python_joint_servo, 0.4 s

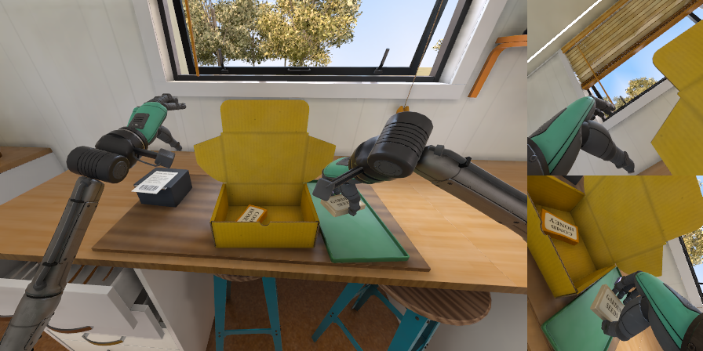R joints 73 51 -50 125 47 -96 29, 506 -178 126, 16 -32 -94, 93 36 4, 49, tips 15 14 124, 21 78 126, 4 77 125, -13 71 121, -28 74 110. L joints 39 26 -6 112 19 -38 13, 662 222 250, 87 -15 -47, -46 7 -88, 96, tips 15 8 124, 21 -102 125, 4 -103 125, -13 -103 122, -27 -99 105. Torso joints 226. Base. Head 0 22. Camera 159 0 400, 86 0 -51, 0 -100 0
right.servo_j([1.272, 0.882, -0.874, 2.177, 0.814, -1.673, 0.501])
right.gripper.move(0.049)
right.move_thumb(0.015, 0.014, 0.124)
right.move_index(0.021, 0.078, 0.126)
right.move_middle(0.004, 0.077, 0.125)
right.move_ring(-0.013, 0.071, 0.121)
right.move_little(-0.028, 0.074, 0.110)
left.servo_j([0.679, 0.447, -0.108, 1.950, 0.333, -0.669, 0.231])
left.gripper.move(0.096)
left.move_thumb(0.015, 0.008, 0.124)
left.move_index(0.021, -0.102, 0.125)
left.move_middle(0.004, -0.103, 0.125)
left.move_ring(-0.013, -0.103, 0.122)
left.move_little(-0.027, -0.099, 0.105)
torso.move(0.226)
base.move(0.000, 0.000, 0.000)
head.move(-0.001, 0.392)

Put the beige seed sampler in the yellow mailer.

right.servo_j([1.298, 0.824, -0.845, 2.102, 0.953, -1.536, 0.232])
right.gripper.move(0.034)
right.move_thumb(0.015, 0.024, 0.123)
right.move_index(0.021, 0.072, 0.125)
right.move_middle(0.004, 0.072, 0.124)
right.move_ring(-0.013, 0.071, 0.122)
right.move_little(-0.028, 0.073, 0.110)
left.move_thumb(0.015, 0.009, 0.124)
left.move_index(0.021, -0.102, 0.126)
left.move_little(-0.028, -0.102, 0.103)
head.move(-0.003, 0.393)
